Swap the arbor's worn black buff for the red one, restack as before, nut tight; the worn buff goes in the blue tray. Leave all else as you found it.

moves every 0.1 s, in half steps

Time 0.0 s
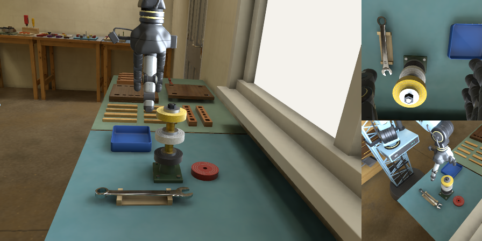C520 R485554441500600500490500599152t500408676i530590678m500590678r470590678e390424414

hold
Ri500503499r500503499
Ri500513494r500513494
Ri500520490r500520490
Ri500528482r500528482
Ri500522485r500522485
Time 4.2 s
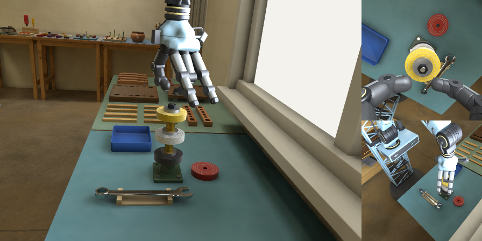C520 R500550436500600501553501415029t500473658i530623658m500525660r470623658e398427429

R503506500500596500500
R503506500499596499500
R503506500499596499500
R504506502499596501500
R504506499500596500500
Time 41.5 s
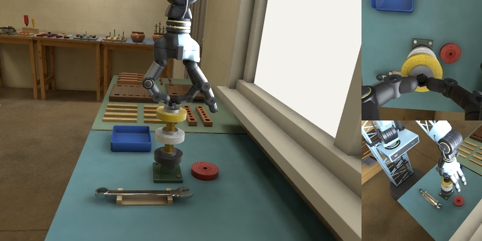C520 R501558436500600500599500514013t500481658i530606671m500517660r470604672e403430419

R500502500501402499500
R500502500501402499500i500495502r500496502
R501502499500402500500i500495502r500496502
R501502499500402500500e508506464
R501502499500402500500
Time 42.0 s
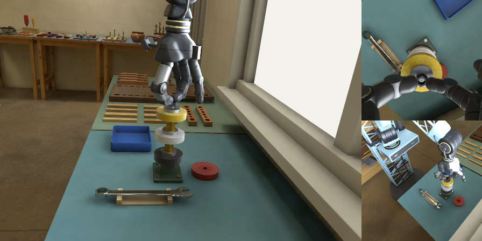C520 R501558436500600500546500589013t500481658i530596675m500517660r470596676e404431412

R501500499501402501500
R500500500501402501500
R500502500500402500500
R499502499501400499500
R500502500500400500500
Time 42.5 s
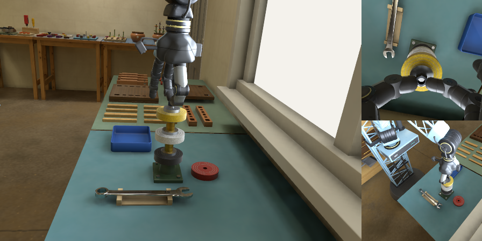C520 R501557436500600500471500596012t500481658i530595676m500516660r470595676e405432404

R501502499500402500500
R501502499500402500500
R501502499500402500500
R501502499500402500500
R500496500500426500500
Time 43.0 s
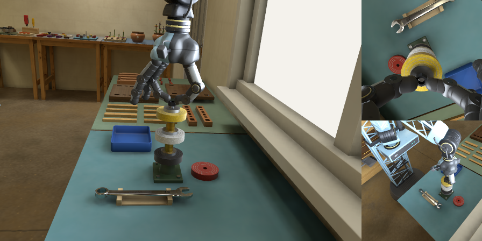C520 R501557436500600500405500531012t500482658i530595676m500516660r470595676e407435395

R500488500501462501500
R501474501
R500462500
R500466500
R500482500
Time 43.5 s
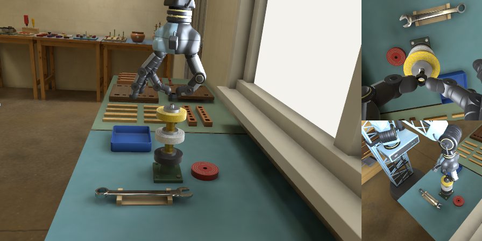C520 R501551436500600500401500515011t500481658i530595676m500516660r470595676e405434393

hold
hold
hold
Rt500507496i500506497r500508496
Ri500508496
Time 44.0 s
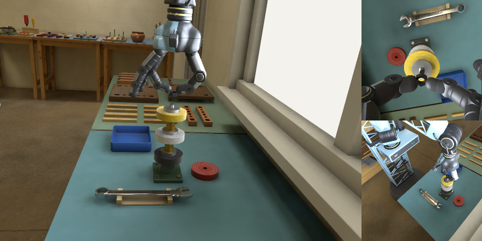C520 R501551436500600500401500515011t500481658i530598674m500516660r470598675e405434394

Rr500508496
Ri500508496r500508496
Ri500507496r500507496
Ri500507496r500507495
Ri500507495r500507495
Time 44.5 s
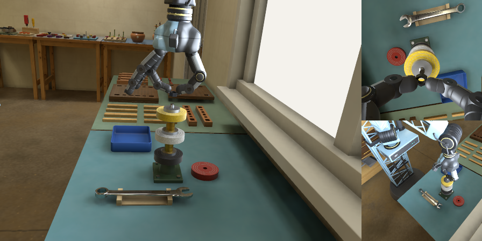C520 R501551436500600500401500515011t500481658i530609669m500516660r470609669e405434394

Ri500507495r500507495
hold
hold
R500480494500508500500
R503466489500516500500
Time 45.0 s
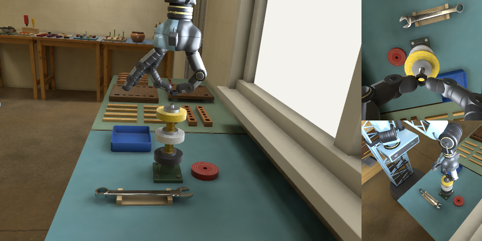C520 R501549436500600500402500519011t500481658i530614664m500516660r470614665e405434394

R508470476499532499500
R512492468500546500500
R516504461500556500500
R516504461500558500500
R516504461500558500500
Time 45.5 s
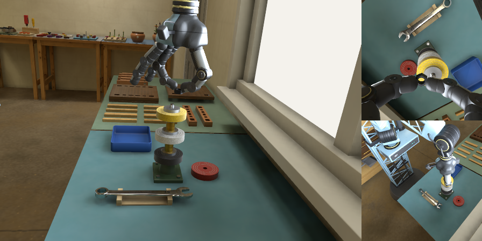C520 R505547427500600500418500558011t500481658i530614664m500516660r470615665e403433395

R514504461500556500500
R515506460500556500500
R515504460499556499500
R516504461499558499500
R516504461500558500500
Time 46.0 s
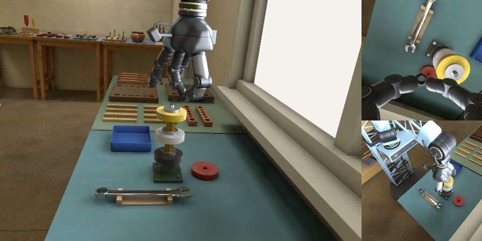C520 R508548417501600500456500590011t500481658i530614664m500516660r470615665e404433397

R515504460500558500500
R515506460499556501500
R514504461499556501500
R515506463500556500500
R515510460499558499500e512508495
